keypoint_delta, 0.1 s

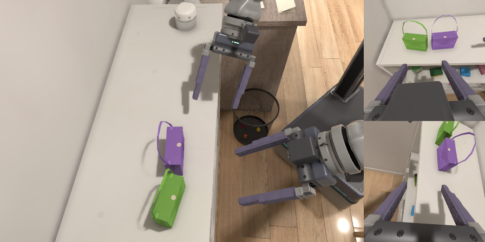R 26 511 374, -32 75 -58, -94 -30 13, 80. L 64 477 179, -80 61 3, 4 0 100, 80. Camera 1615, -8 85 53, 100 10 0

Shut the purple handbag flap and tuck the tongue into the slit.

done
